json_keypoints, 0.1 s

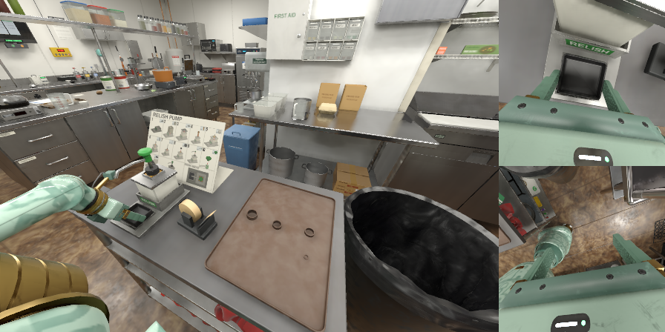R 354 -446 298, 0 0 -100, 0 -100 0, 110. L 274 588 42, 47 6 -88, 12 -99 0, 79. Base. Head 31 34. Camera 159 46 497, 71 43 -56, 52 -85 0
{"right": {"points": [354.4, -446.0, 417.6, 354.4, -381.0, 297.6, 354.3, -511.0, 297.6]}, "left": {"points": [217.9, 580.8, 147.7, 280.5, 538.3, 42.2, 268.4, 636.8, 42.0]}, "base": [0.0, 0.0, 0.000], "head": [0.549, 0.593]}

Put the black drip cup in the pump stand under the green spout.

{"right": {"points": [354.7, -446.0, 417.4, 354.6, -381.0, 297.4, 354.6, -511.0, 297.4]}, "left": {"points": [217.3, 580.2, 147.4, 280.8, 530.4, 41.8, 266.9, 643.7, 41.7]}, "head": [0.547, 0.593]}
